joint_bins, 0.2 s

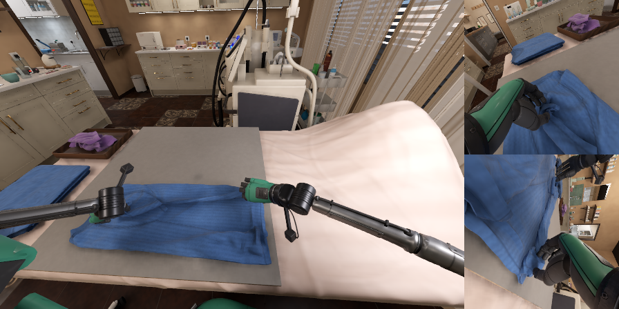R joints 62 37 -86 103 46 -26 -37, 489 49 826, 65 16 -74, -19 98 4, 25, tips 15 27 124, 21 67 125, 4 67 126, -13 67 122, -28 69 110. L joints 80 99 -112 130 26 -85 158, 308 493 828, 32 12 -94, 20 -98 -5, 21, tips 15 -29 124, 21 -65 125, 4 -65 125, -13 -65 122, -28 -68 109. Torso joints 263. Base. Head 15 35. Camera 131 23 1325, 73 21 -65, 26 -97 -3

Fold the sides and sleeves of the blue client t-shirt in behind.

127 128 128 129 127 127 129 81 128 127 128 128 130 128 128 130 128 128 129 128 128 129 128 128 129 128 129 128 128 128 69 128 129 128 128 126 128 128 126 128 128 126 128 128 126 128 128 128 128 128 128 128
